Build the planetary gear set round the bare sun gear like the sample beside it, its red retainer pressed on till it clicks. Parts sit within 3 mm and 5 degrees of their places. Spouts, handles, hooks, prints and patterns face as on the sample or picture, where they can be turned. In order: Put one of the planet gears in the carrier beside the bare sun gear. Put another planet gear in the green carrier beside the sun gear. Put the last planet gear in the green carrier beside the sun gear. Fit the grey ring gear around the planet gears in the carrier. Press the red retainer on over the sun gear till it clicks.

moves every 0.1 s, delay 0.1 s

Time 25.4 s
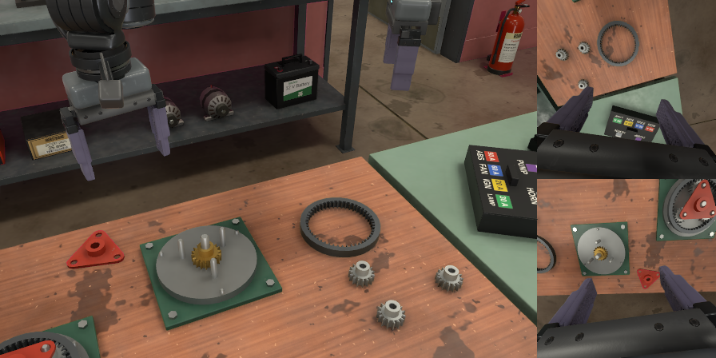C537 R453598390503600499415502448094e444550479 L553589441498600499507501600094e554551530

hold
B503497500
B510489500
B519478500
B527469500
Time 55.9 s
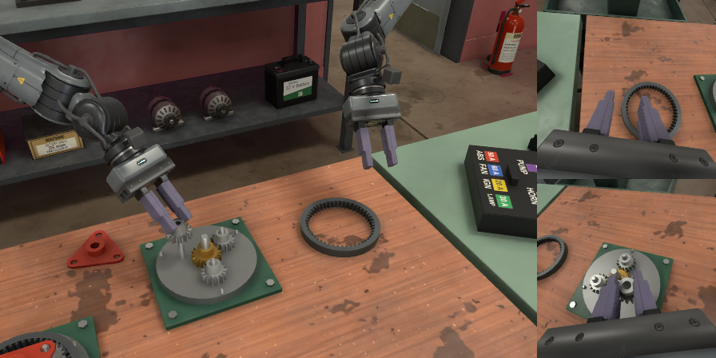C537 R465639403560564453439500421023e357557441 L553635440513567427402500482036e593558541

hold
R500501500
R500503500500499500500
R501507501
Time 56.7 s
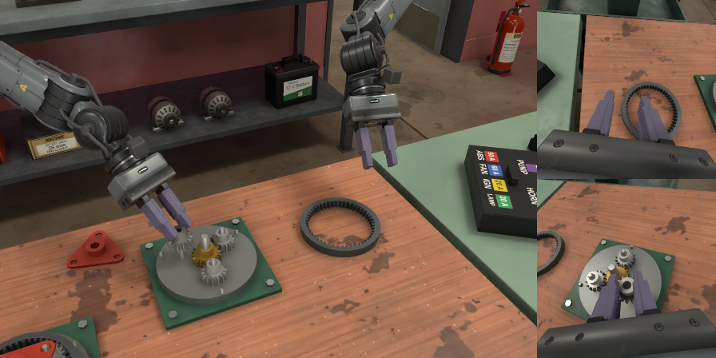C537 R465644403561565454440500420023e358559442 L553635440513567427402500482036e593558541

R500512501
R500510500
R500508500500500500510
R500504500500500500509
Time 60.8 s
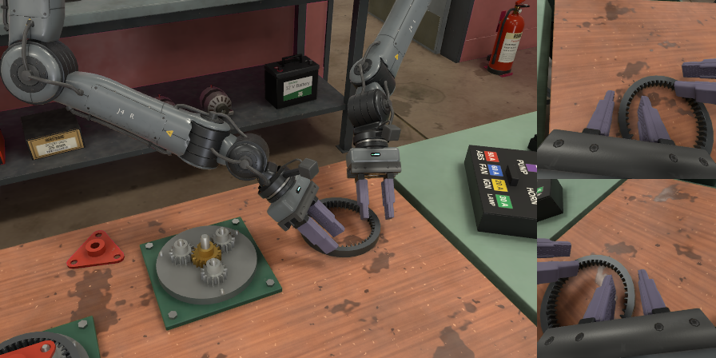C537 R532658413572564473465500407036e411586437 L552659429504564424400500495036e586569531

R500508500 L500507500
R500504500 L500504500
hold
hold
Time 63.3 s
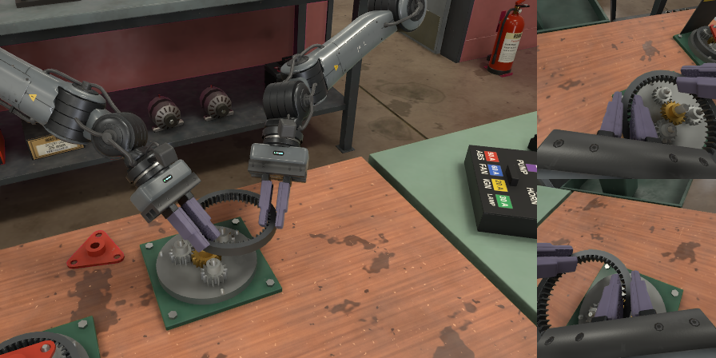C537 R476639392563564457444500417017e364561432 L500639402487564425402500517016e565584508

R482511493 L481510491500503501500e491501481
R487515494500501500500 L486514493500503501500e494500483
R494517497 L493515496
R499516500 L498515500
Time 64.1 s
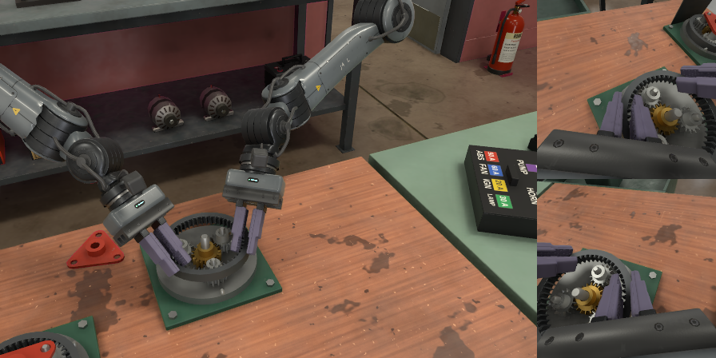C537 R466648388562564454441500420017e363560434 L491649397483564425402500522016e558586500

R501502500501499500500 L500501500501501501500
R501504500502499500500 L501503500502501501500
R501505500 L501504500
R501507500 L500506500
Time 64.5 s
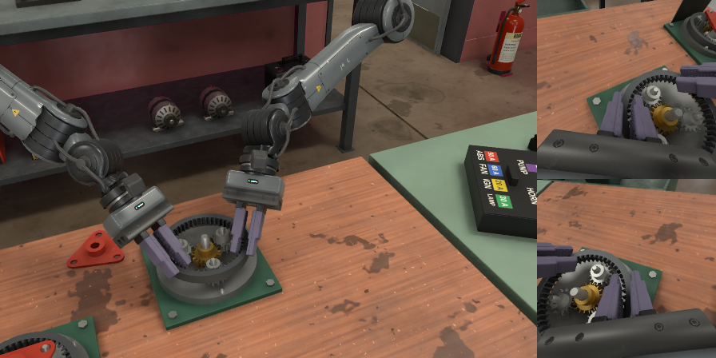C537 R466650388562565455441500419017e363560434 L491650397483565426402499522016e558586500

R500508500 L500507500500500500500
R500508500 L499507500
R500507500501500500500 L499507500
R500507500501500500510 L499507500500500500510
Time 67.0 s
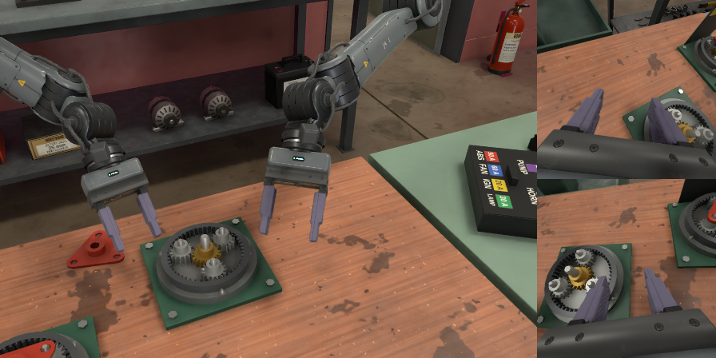C537 R447644399539567437415501448053e356557444 L510634390484567427402500521070e572581501

R468501518501519501500 L502502499
R468501519500519501500
R468503519500519501500
R471508518501517501500
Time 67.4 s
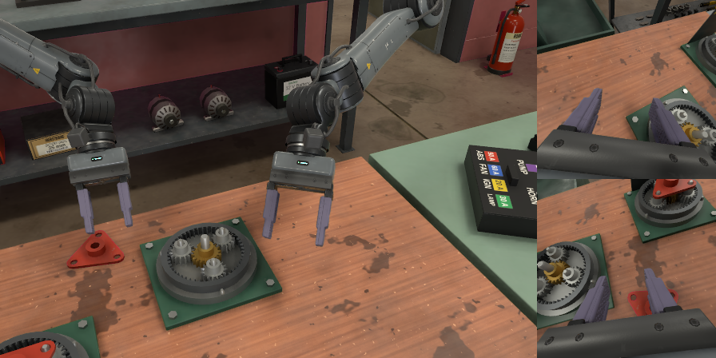C537 R432645408519568430403501475053e355558455 L511635390485567427402500521070e572580501

R475513515501515501500
R483516510500510501500
R492515506500505500500
R497509502
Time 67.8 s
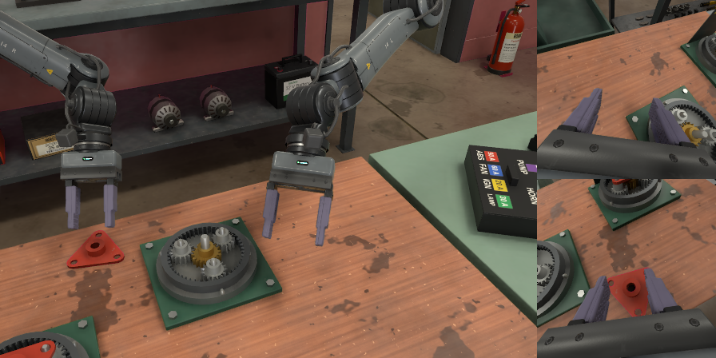C537 R423650413505569428400500493053e357561463 L511635390485567427402500521070e572580501

hold
hold
hold
R500504497500501500500
R500509493500502500500
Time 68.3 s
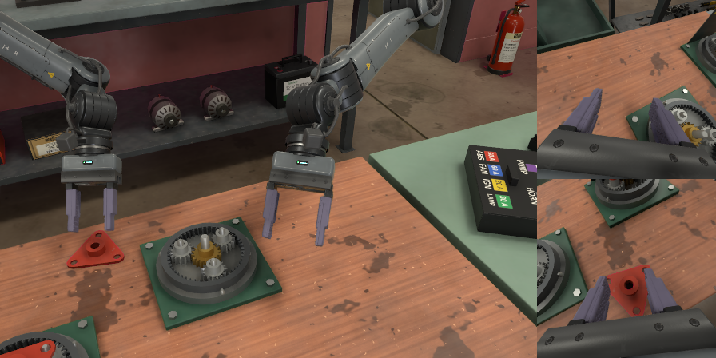C537 R423652414504569428400500494053e358562464 L511635390485567427402500521070e572580501

R501513493500502500500
R501514495
R501513498500501500500
R500511499500501500474
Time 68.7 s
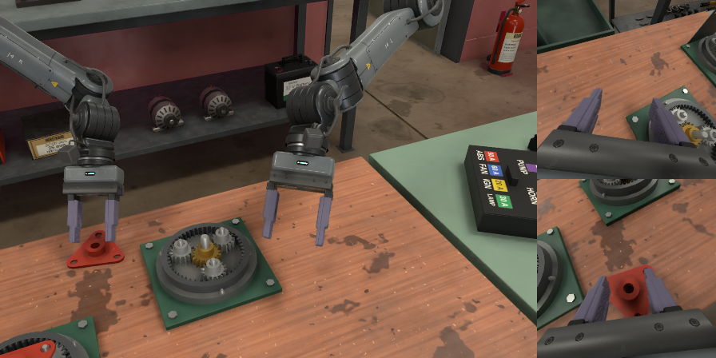C537 R423657411503569428400500497053e361565464 L511635390485567427402500521070e572580501

R500508500
R500504500
hold
hold
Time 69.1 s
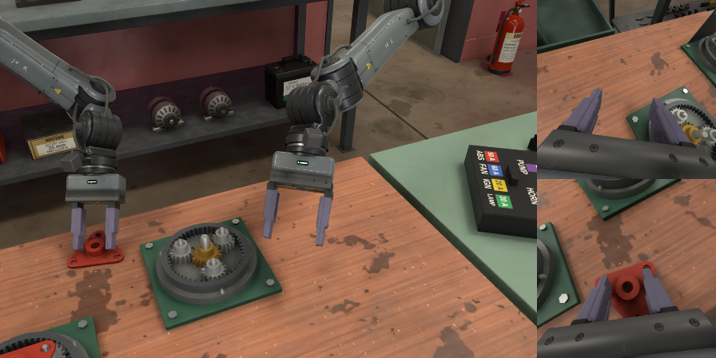C537 R423661411502569428400500497040e363567465 L511635390485567427402500521070e572580501

R500500500
hold
R500500500500500500493
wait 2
R500493500500500500504
R500484500
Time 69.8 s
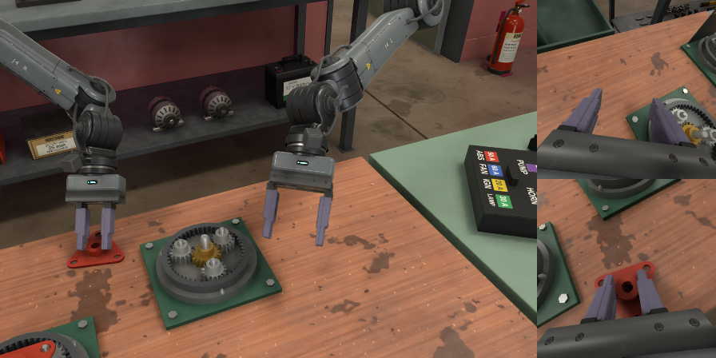C537 R423661411502569428400500497033e363567465 L511635390485567427402500521070e572580501

R501472499500498500500
R505462499500497500500
R509458498500494500500
R515461496499490500500
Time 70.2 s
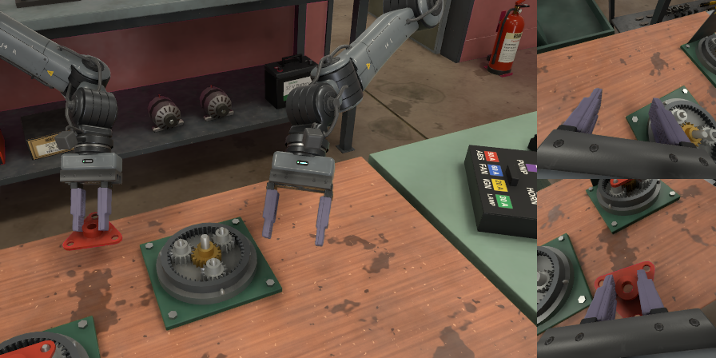C537 R424647411505570429400500494033e358562463 L511635390485567427402500521070e572580501

R520471495499486500500
R525481495500484500500
R526490495500484500500
R526496495500483500500
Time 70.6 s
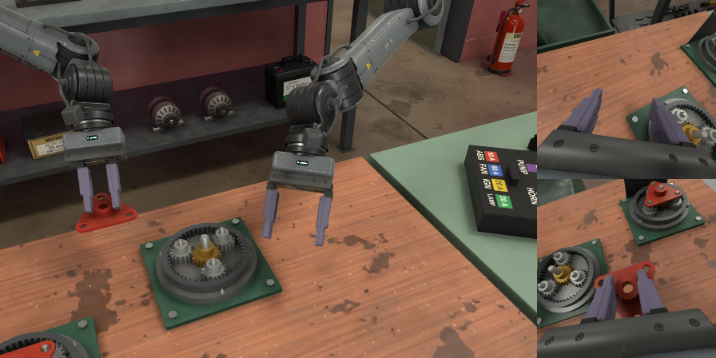C537 R434635409520570431404500472033e353555457 L511635390485567427402500521070e572580501

R526499496500483499500
R525500496500483499500
R525500496500483500500
R525500496500483500500
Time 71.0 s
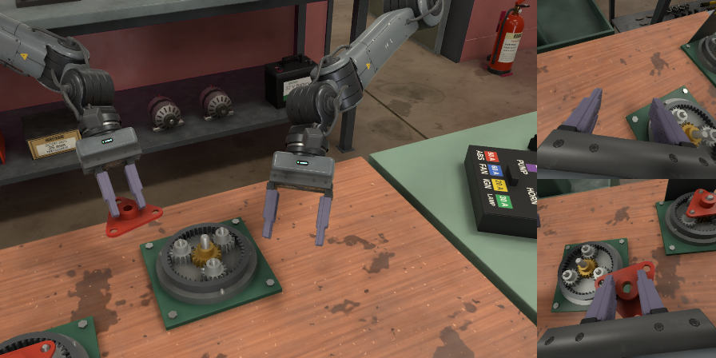C537 R445635407537569438414500449033e352553449 L511635390485567427402500521070e572580501

R525500496500483500500
R525499496500483500500
R525499496500483499500
R524500496500483499500
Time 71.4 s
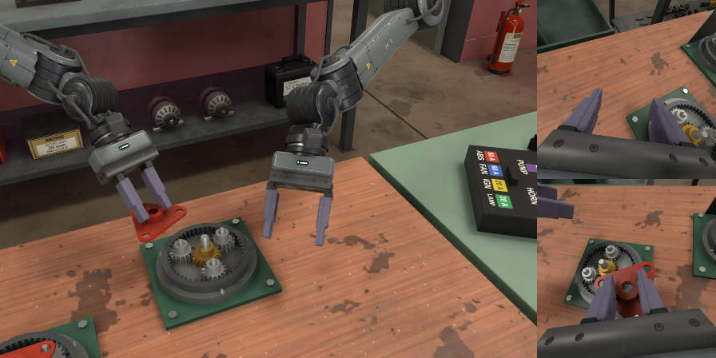C537 R457635405552569450430500428033e353551441 L511635390485567427402500521070e572580501

R524500497500483500500
R524499497500483500500
R524500497500483500500
R523501497500483500500
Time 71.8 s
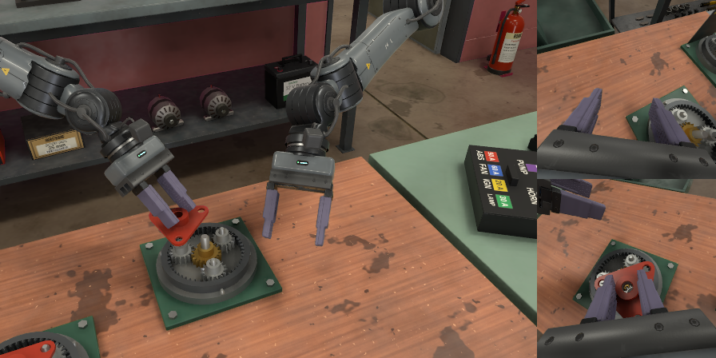C537 R468635404563569465452500413033e355551434 L511635390485567427402500521070e572580501

R521503497500485500500
R517505498501488500500
R510507499501493500500
R505508500500496500500
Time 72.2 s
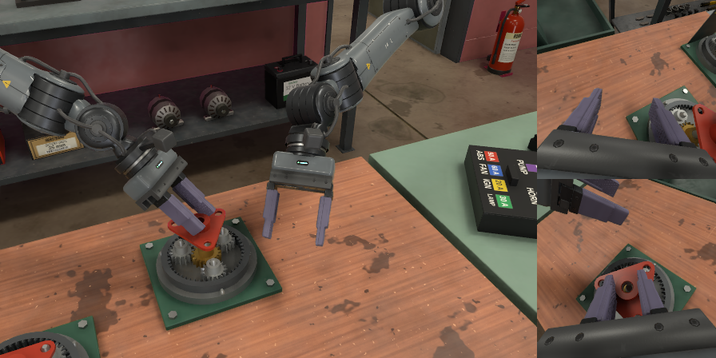C537 R476637403569569479471500404033e360554429 L511635390485567427402500521070e572580501

R502506500
hold
R500499500
hold
R500500500500500499490
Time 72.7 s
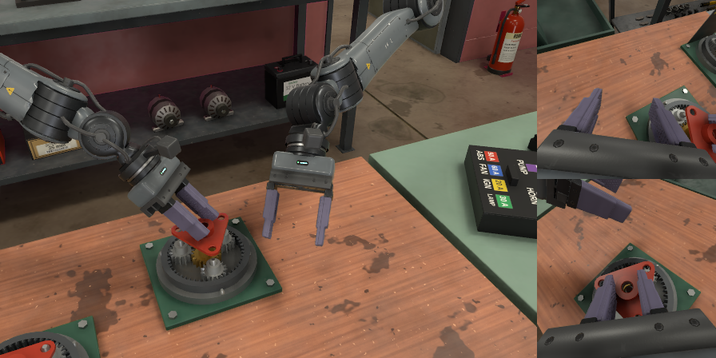C537 R477639403569570481473500404033e362556428 L511635390485567427402500521070e572580501

R500501499
R500503499500500500500
R500506499
R500507500
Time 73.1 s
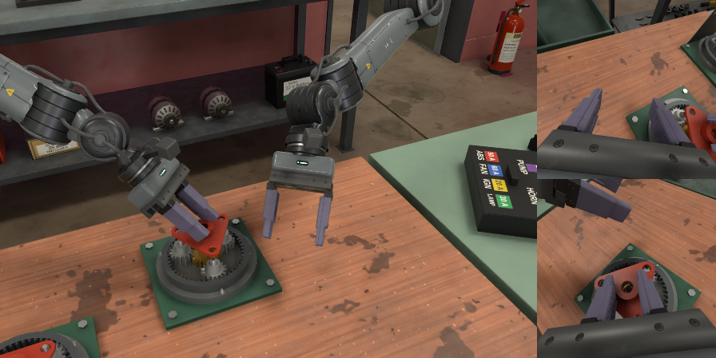C537 R477640403570569481473500404033e362556428 L511635390485567427402500521070e572580501

R500507500
R500507500
R500507500
R500506500
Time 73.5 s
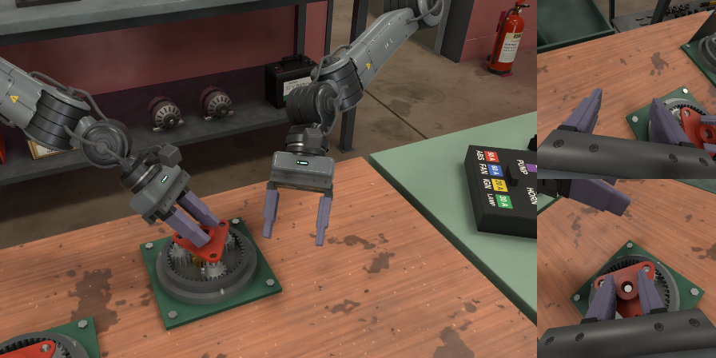C537 R477644403570569481473500404033e363558429 L511635390485567427402500521070e572580501

R500506500
R500506500
R501506500
R502509500
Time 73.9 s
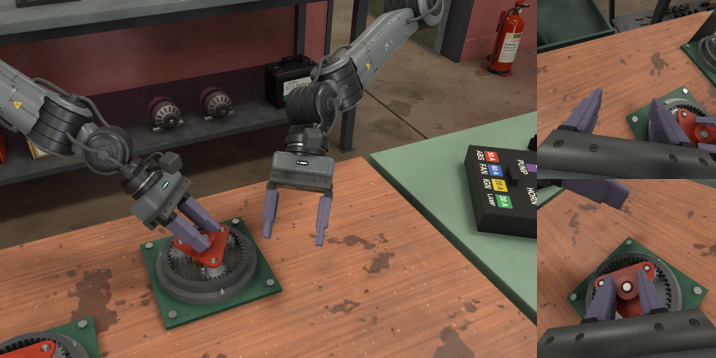C537 R477646403570569481473500404033e364559429 L511635390485567427402500521070e572580501

R502512499
R503514499
R503515499
hold
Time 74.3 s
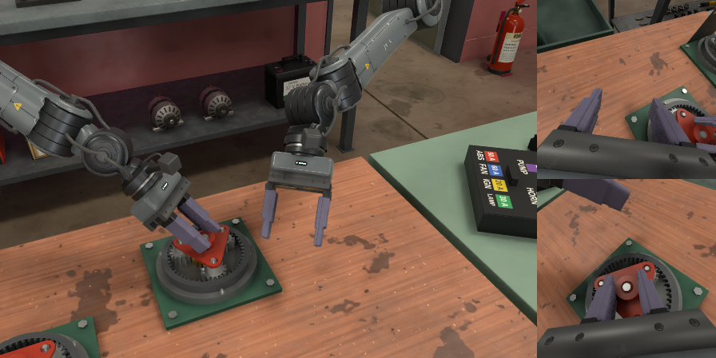C537 R477647403571568480473500404033e365560430 L510635390485567427402500521070e572580501

R502511500
R501506500
R501502500
R500498500
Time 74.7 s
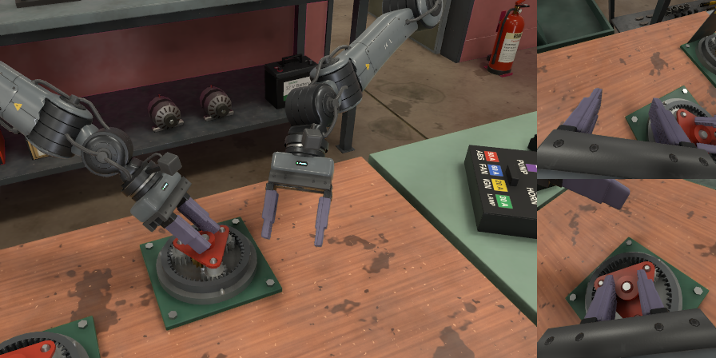C537 R477647403570569480473500404033e364560429 L511635390485567427402500521070e572581501

R500497500
hold
hold
hold
R500498500500500500537
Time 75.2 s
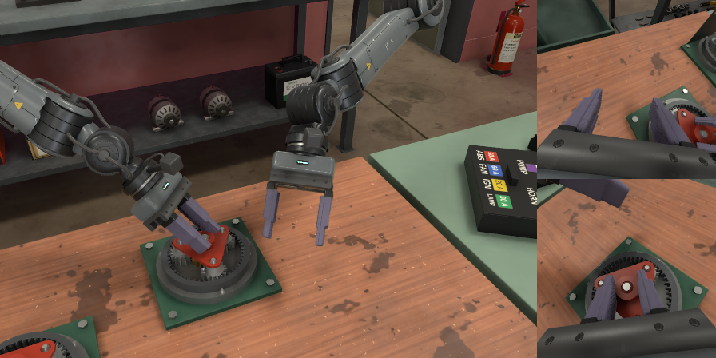C537 R477647403569569481473500404033e364560429 L511635390485567427402500521070e572581501

hold
hold
hold
hold
hold
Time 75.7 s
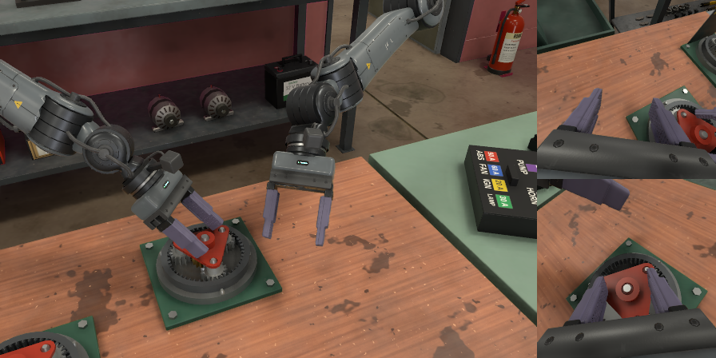C537 R477646403569569480473500404070e364559429 L511635390485567427402500521070e572580501

R499500500
R499492500
R499482500
R498468500
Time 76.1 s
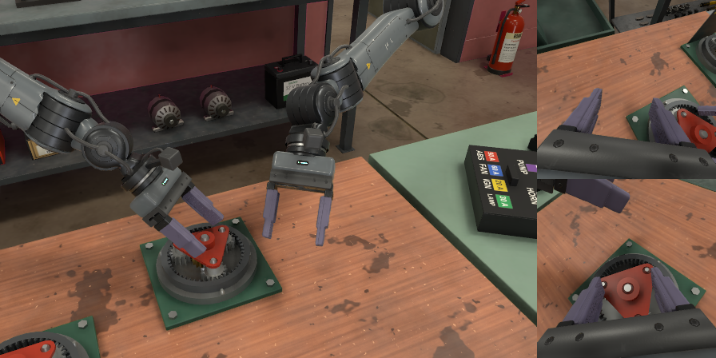C537 R477643403569569481473500404070e363559429 L511635390485567427402500521070e572580501

R496457501
R489454503
R481457505
R472471508
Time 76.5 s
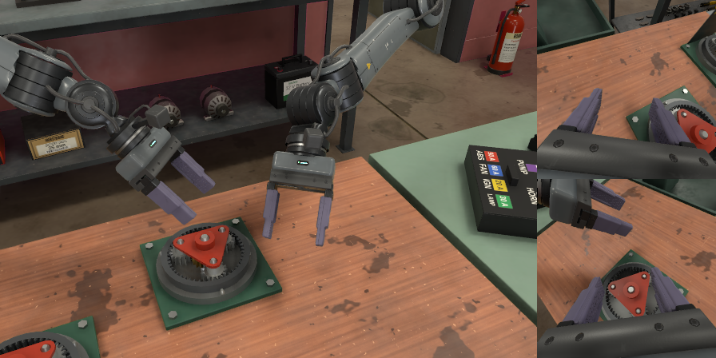C537 R473625404569570480473500404070e357548426 L511635390485567427402500521070e572580501

R467487510
R474500509
R484506505
R493506501
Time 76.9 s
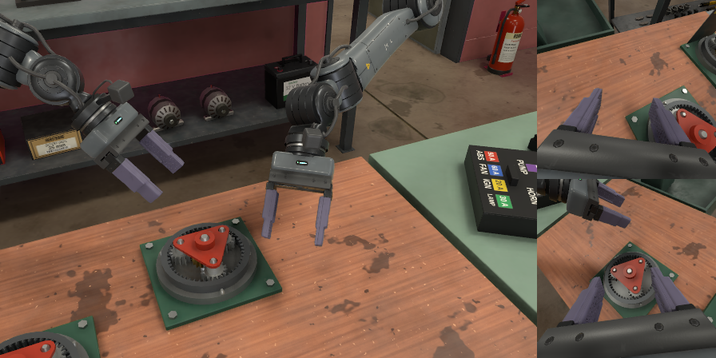C537 R461620407569570481473500404070e349532426 L510635390485567427402500521070e572580501

hold
hold
hold
hold
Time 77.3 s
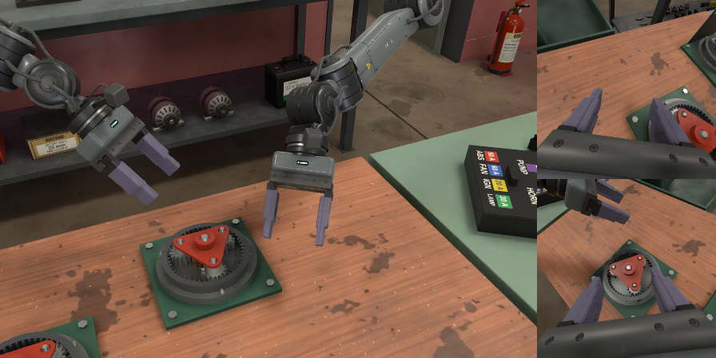C537 R460621407569569481473500404070e348531426 L511635390485567427402500521070e572580501

hold
hold
hold
hold
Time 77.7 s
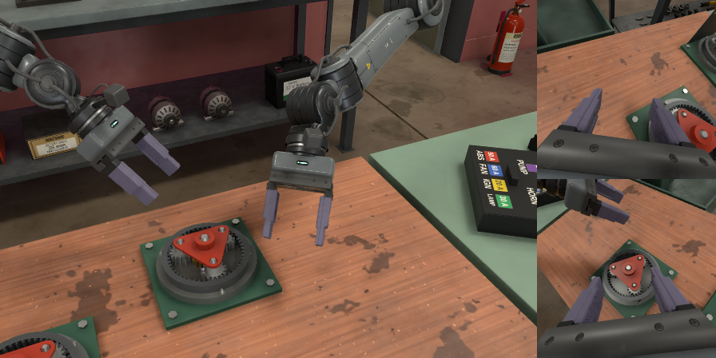C537 R460621407569569481473500404070e348531426 L511635390485567427402500521070e572580501

hold
hold
hold
hold
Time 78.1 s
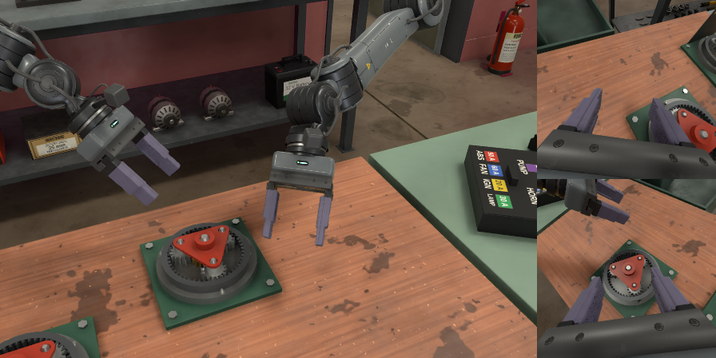C537 R460621407569569481473500404070e348531426 L511635390485567427402500521070e572580501

done
